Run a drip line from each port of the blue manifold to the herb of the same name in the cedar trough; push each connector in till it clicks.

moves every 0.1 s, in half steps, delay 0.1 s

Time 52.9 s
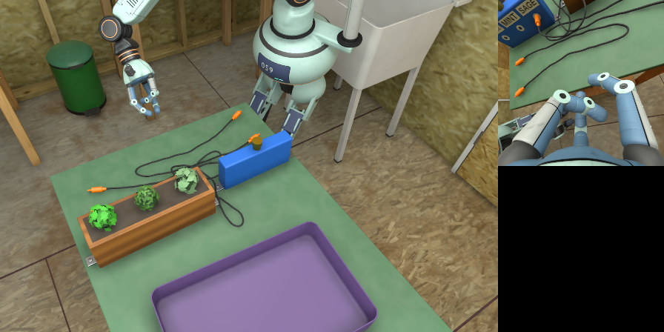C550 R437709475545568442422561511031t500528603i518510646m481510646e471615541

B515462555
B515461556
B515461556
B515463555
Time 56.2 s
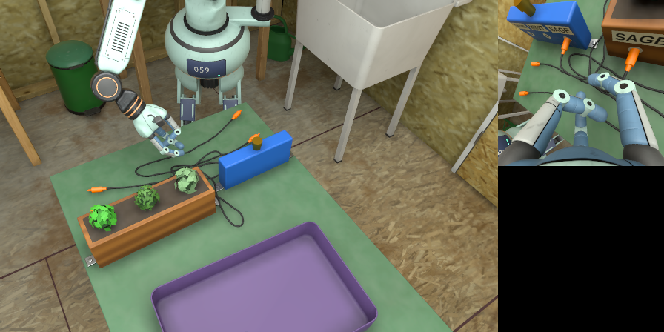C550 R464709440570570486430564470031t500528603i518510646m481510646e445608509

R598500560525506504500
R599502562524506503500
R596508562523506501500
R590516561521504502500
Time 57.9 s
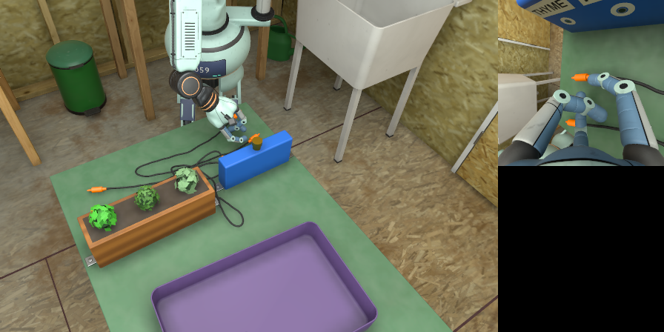C550 R507721466567574504426567496031t500528603i518510646m481510646e467601510

R520526500499498498500
R511522502500498500500
R504516502500498500500
R497508502500492500500
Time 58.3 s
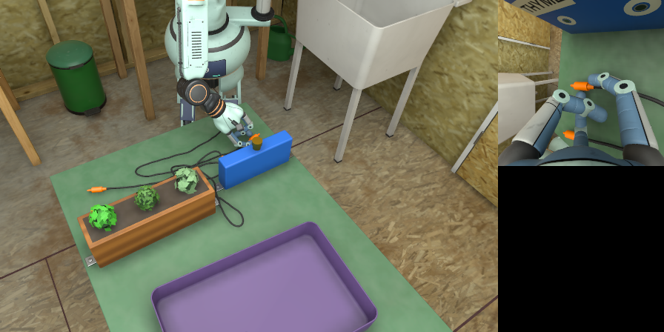C550 R511726466567574505426567494031t500528602i518510646m481510646e469605507

R491502504500484500500
R486500505500476500500
R485500506500470500500i500501500
R484500509500466500500
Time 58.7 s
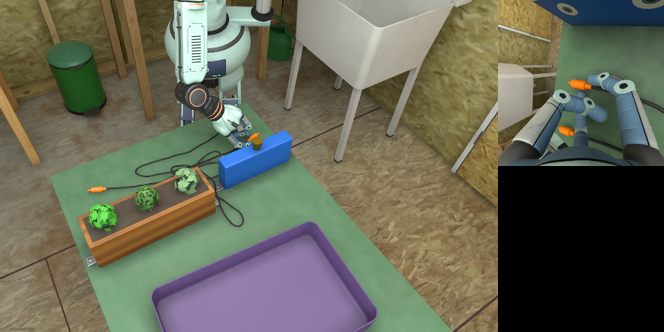C550 R509727467566574512427567486031t500528602i518510646m482510646e469607505

R483500510500464500500
R481500508500464500500
R481500508500464500500
R484500509500468500500
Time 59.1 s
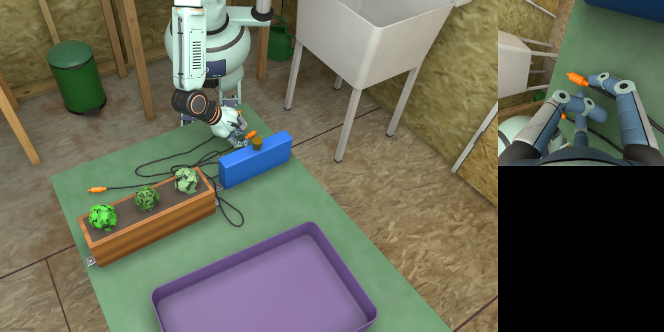C550 R505727470560574529433567467031t500528603i518510646m482510646e469611503

R487500507501472502500
R491500504501478502500
R494500505500484500500
R495500503
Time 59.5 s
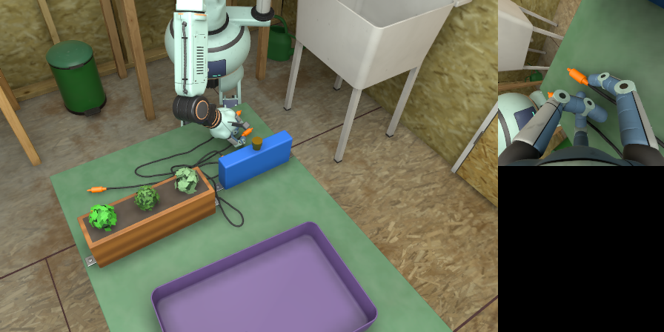C550 R502727472552574541441567454031t500528602i518511646m482510646e470614501

R498500501502498499500
hold
R500500500500500500500
R502500499498498501500
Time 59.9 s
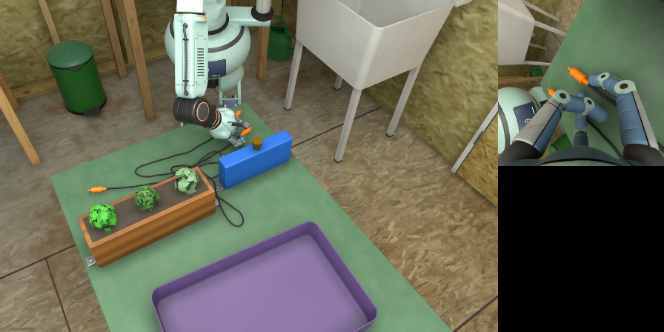C550 R502727472551574544444567452031t500528603i518511646m482510646e470615501

R506502498500492500500
R509504496500484500500
R509506496498482501500
R508506497498484501500i502501502m501501501
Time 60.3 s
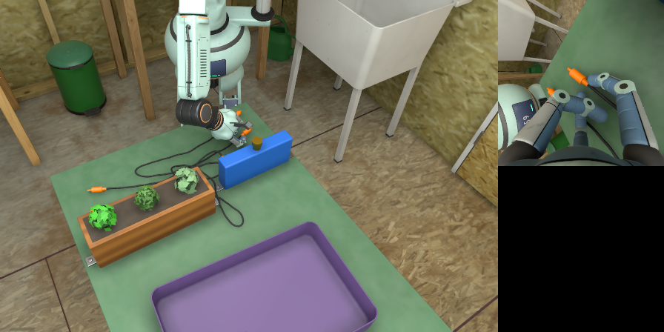C550 R503727472548574546447567449030t500528602i517510646m481510646e471616500

Ri503502502m502503501
Ri505504504m502505502
Ri507506504m502508502
Ri509508504m502510501
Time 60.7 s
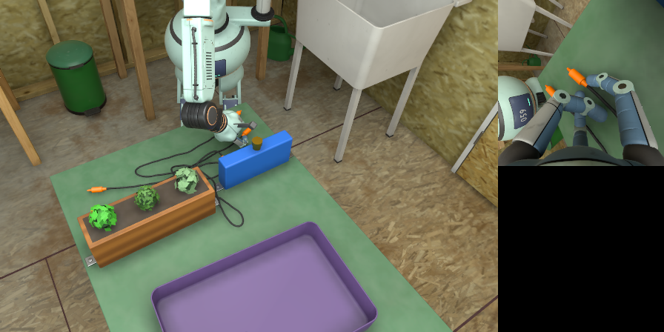C550 R503728472545575549450566444029t500528603i516509646m482508647e473617500

R503506500i494499502m510502501
Ri482491490m520491489
Ri482491490m519490489
Rm518489487
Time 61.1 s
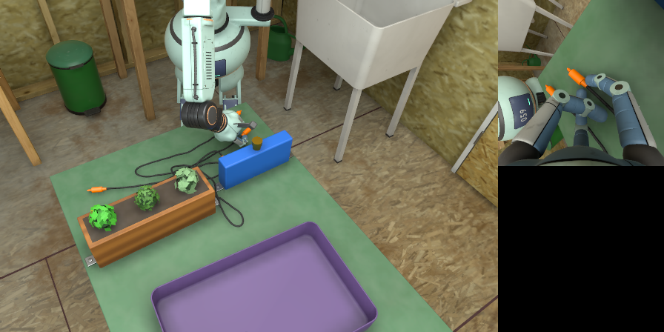C550 R503728471545575549450566444020t500528603i511506646m491507646e473617499

Rm518492487
Ri487498494m519494487
Rm517496488
Rt500500499i486500494m516497490
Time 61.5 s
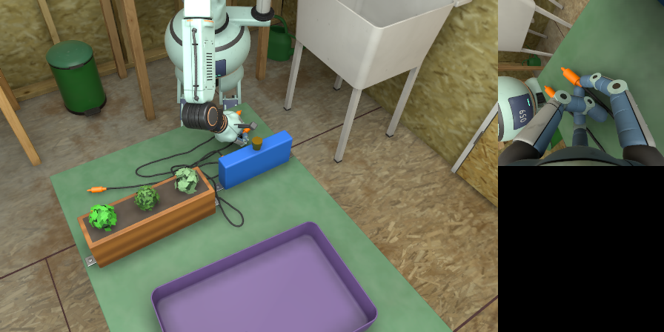C550 R503728472545575549450566444015t500528603i511500643m494500642e473617499

Rt500500498i485500493
hold
hold
hold
R498482501
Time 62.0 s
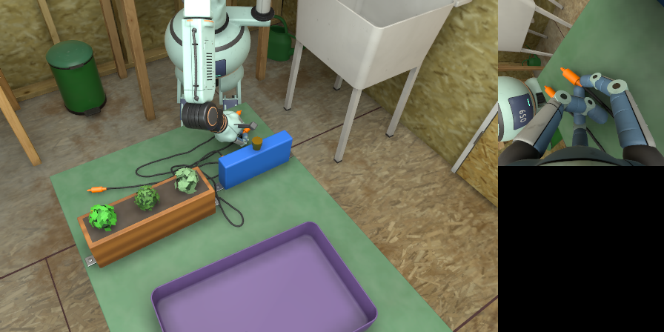C550 R503728472545575549450566444015t500528601i512500644m494500641e473617499

R500462503502504499500
R502452506504522499500
R505452506510542500500
R506466508514554500500
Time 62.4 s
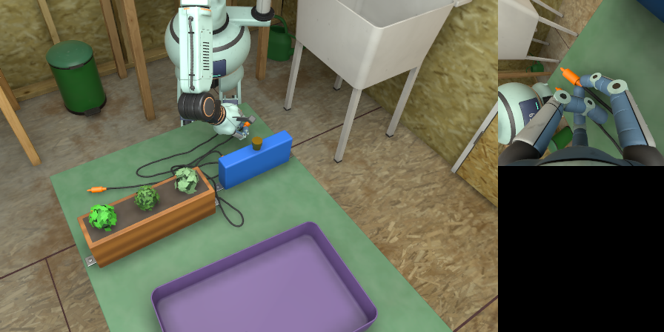C550 R504720472550574545444568452015t500528601i512500644m494500641e472612502

R509482509514560500500
R510492507514562500500
R511496505514560500500
R511498505514560500500
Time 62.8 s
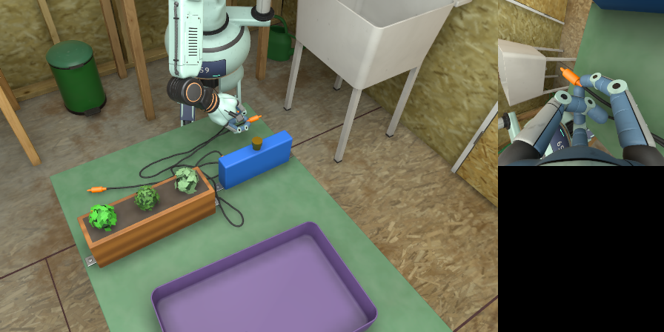C550 R506716473567569526431571489015t500528601i512500644m494500641e467604508

R512498506514560500500
R512500506516560501500
R511502505516558501500
R512502503516558501500
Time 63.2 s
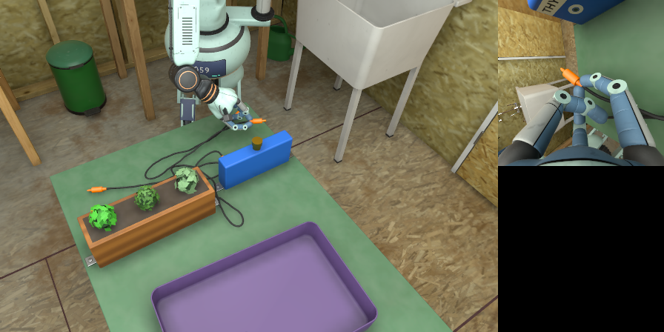C550 R509716474573568505433571523015t500528601i512500644m494500641e466598513

R512502503516560501500
R513502501517560503500
R514502500518558502500
R516504496517556500500
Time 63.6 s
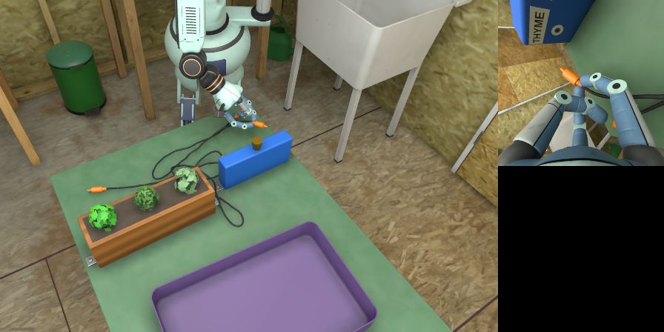C550 R511717473568570478455564562015t500528601i512500644m494500641e469593517

R517506490516554501500
R522508482514548502500
R522508476513536501500
R521510475507522500500
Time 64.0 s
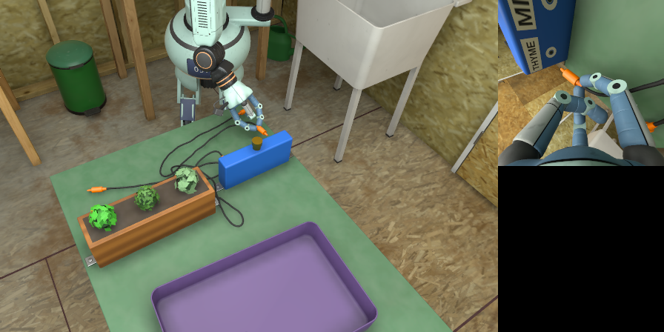C550 R515719470557573463482555581015t500528601i512500644m494500641e475590520

R516508478
R508504487
hold
hold
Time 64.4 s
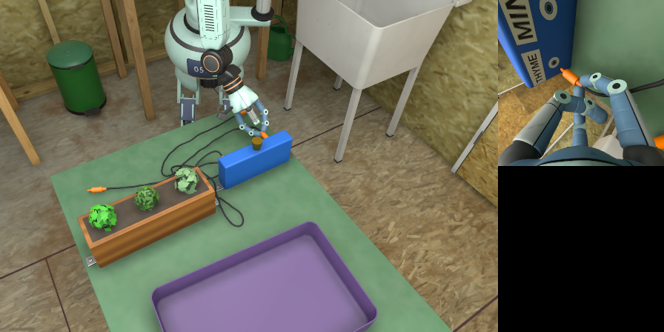C550 R518720467555574461487553584015t500528601i512500644m494500641e478592519

R500500500
R500500497
R504498492501502502500
R505496487502504503500
R507496485
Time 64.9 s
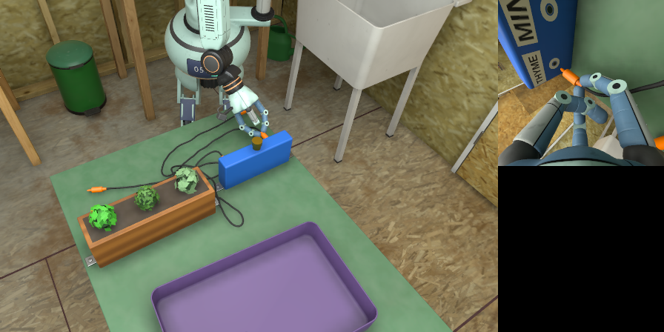C550 R518720466554574461487553584015t500528601i512500644m494500641e478592519

R508498487501502502500
R506500491
hold
hold
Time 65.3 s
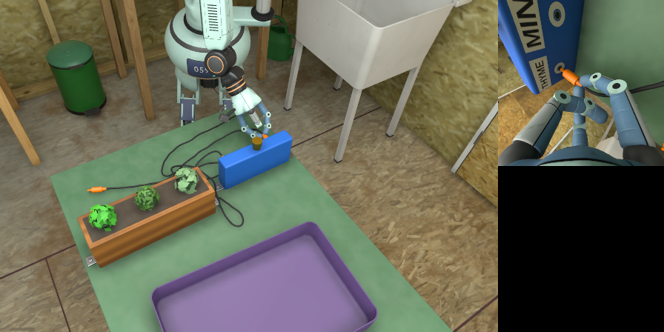C550 R520719463552576461488552585015t500528601i512500644m494500641e479592519

hold
hold
R500498497499500498500
R504498495
